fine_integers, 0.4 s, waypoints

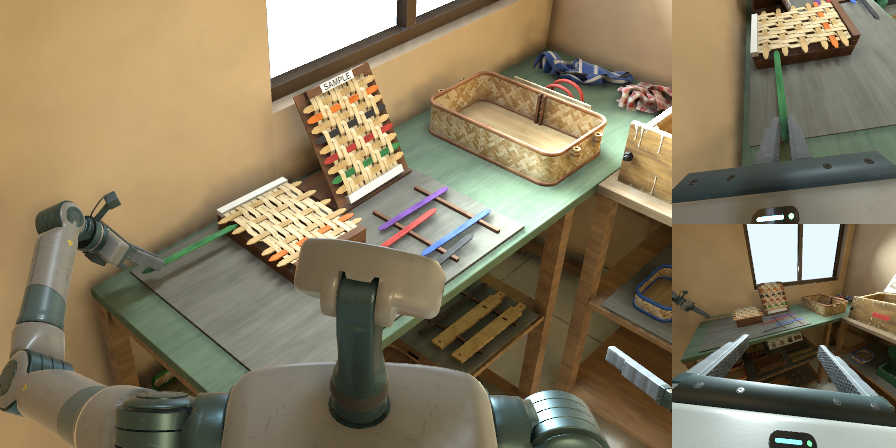R 341 -450 1108, 89 37 -25, 33 -92 -19, 128. L 784 429 917, 47 -48 -74, -72 -70 0, 15. Base. Camera -573 9 2030, 80 2 -60, 2 -100 -1
34141,-45020,110825,-22283,-2133,-16496,12800,78361,42924,91712,24815,-10442,9636,1466,0,0,0

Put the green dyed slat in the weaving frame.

34128,-45029,110821,-22273,-2136,-16507,12800,86825,34242,92121,24819,-10440,9655,21,-5,27,-5
